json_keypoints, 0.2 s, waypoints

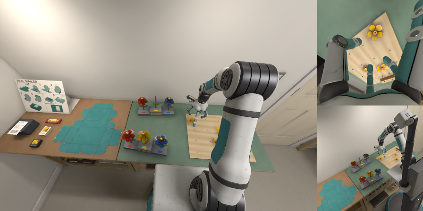R 578 -62 156, 0 1 -100, 2 -100 -1, 75, tips 0 -46 147, 113 -37 129, 27 37 147, -27 37 147, -113 -37 129. Base. Camera 20 192 894, 64 4 -76, 7 -100 0
{"arm": {"points": [577.6, -63.2, 276.2, 577.1, -14.9, 156.5, 578.8, -110.0, 155.9], "thumb": [0.0, -45.6, 146.8], "index": [112.5, -36.5, 129.1], "middle": [26.6, 36.9, 146.5], "ring": [-26.7, 36.9, 146.5], "little": [-112.7, -36.8, 129.1]}, "base": [0.0, 0.0, 0.000]}

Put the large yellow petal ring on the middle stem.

{"arm": {"points": [566.0, -112.7, 257.6, 565.9, -65.6, 137.5, 566.9, -160.4, 137.8], "thumb": [0.0, -45.7, 146.8], "index": [112.5, -36.5, 129.4], "middle": [26.7, 37.0, 146.4], "ring": [-26.7, 37.1, 146.4], "little": [-112.4, -36.5, 129.7]}}
